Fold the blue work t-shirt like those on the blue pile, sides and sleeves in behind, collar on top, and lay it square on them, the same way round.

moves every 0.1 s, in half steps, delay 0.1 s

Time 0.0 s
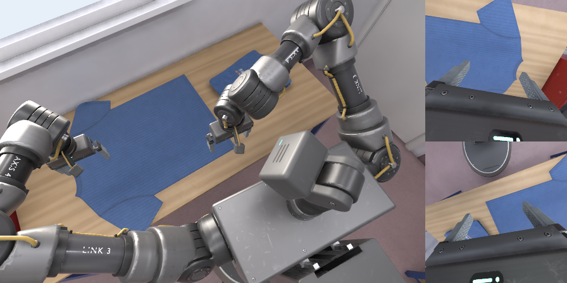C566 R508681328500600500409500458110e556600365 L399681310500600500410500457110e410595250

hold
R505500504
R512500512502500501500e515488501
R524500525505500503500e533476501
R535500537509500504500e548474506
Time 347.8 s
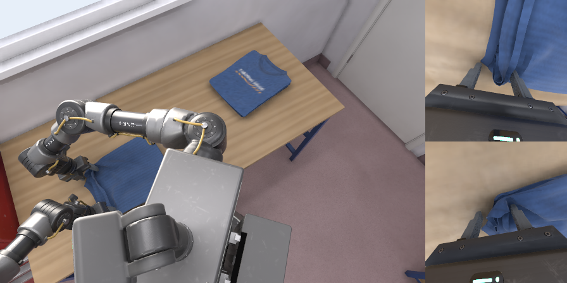C566 R360758326512599510584485552061e400656339 L386757282510599513585485551063e366653225

L499504502
L499506502
hold
R502508501500502500503
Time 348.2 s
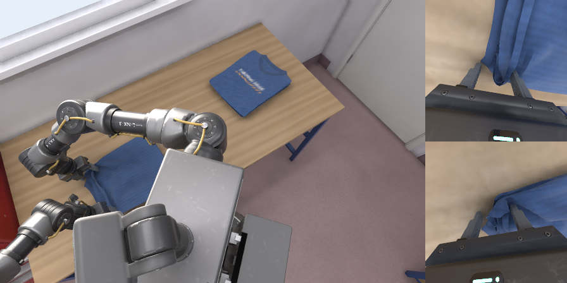C566 R360758326512599510584485552061e400656339 L386758282510599512585485551063e366653225

hold
hold
hold
hold
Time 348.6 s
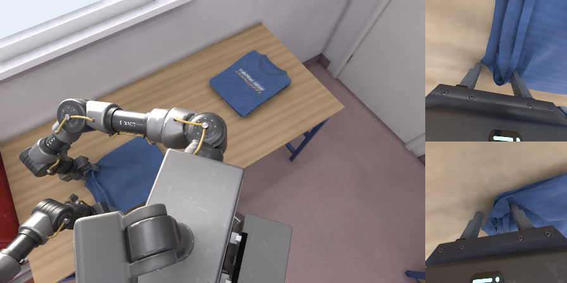C566 R360758326511599509585485551063e400656339 L386758282510599512585485551063e366653225

hold
R500508500501500498496 L501506503501500498496
R502508501
R504508502502500496492 L503506504501500498490
R506508505504500497500 L506506505502500496500
R508508506504500497495 L506504505504500497497
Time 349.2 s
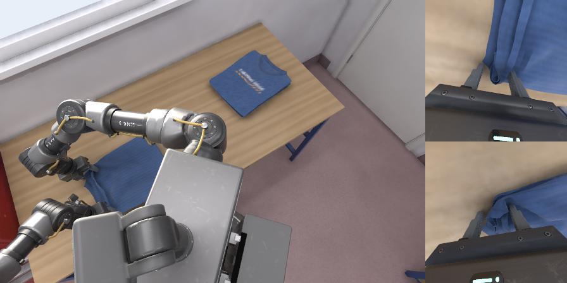C566 R360758326512599510585485551056e400656339 L386758282510599512584485552054e366653225

R508508506504500497500 L508506506
R508506506504500497494 L506506505504500497495
R510508507 L508506506
R508508506504500497496 L507504503502500496496
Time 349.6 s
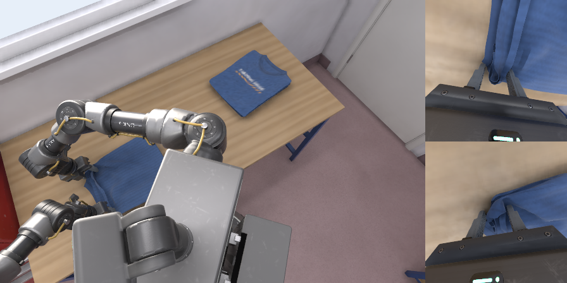C566 R361758326512599512585483551046e400656339 L387758283511598514584483551046e365653225

R508508506504500495500 L508506506503500495500
R508506506506500496495 L509506504503500495496
R510508507 L506506505
R508508506504500495496 L509506504502502496495
